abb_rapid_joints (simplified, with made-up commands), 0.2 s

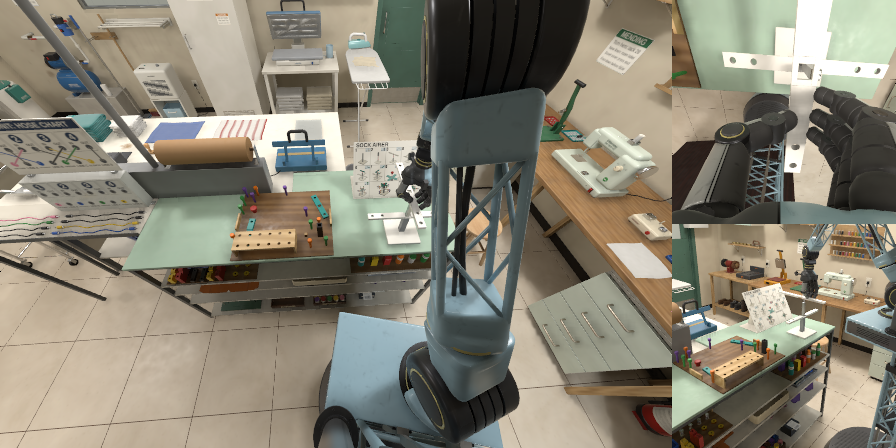R joints -30 29 -34 114 23 45 59, 646 33 1188, 0 1 -100, 24 -97 -1, 16, tips 0 5 166, 30 44 178, 0 44 178, -30 44 179. Torso joints 706. Base. Camera 12 215 1848, 58 10 -81, 16 -99 0
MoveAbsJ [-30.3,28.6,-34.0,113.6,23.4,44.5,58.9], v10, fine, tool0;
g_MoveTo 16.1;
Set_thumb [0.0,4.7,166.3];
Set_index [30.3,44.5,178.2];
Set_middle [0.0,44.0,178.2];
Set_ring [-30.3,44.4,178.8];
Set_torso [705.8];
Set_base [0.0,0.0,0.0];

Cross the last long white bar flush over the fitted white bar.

MoveAbsJ [-26.7,28.8,-34.3,114.1,23.3,43.8,55.9], v300, fine, tool0;
g_MoveTo 1.2;
Set_thumb [0.0,24.2,151.1];
Set_index [30.3,36.4,177.2];
Set_middle [0.0,28.8,175.3];
Set_ring [-30.3,33.1,177.9];
